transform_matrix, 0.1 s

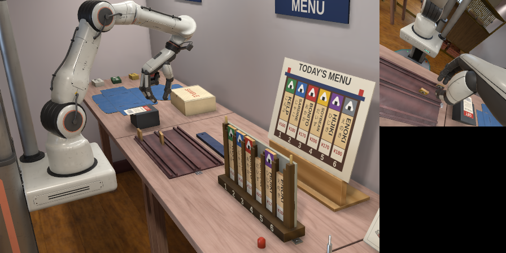R 467 215 201, 0 0 -100, -99 10 0, 27, tips 21 42 176, 34 90 178, 9 91 178, -14 58 94, -30 55 84. Base. Camera -73 -1465 732, 34 87 -36, 92 -39 -8
matrix: -0.101 -0.995 -0.002 0.467 -0.995 0.101 -0.004 0.215 0.004 0.001 -1.000 0.201; gripper: 0.027; thumb: 0.021 0.042 0.176; index: 0.034 0.090 0.178; middle: 0.009 0.091 0.178; ring: -0.014 0.058 0.094; little: -0.030 0.055 0.084
base: 0.000 0.000 0.000

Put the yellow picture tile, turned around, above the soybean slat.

matrix: -0.101 -0.995 -0.002 0.467 -0.995 0.101 -0.004 0.215 0.005 0.002 -1.000 0.192; thumb: 0.021 0.042 0.177; middle: 0.009 0.092 0.178
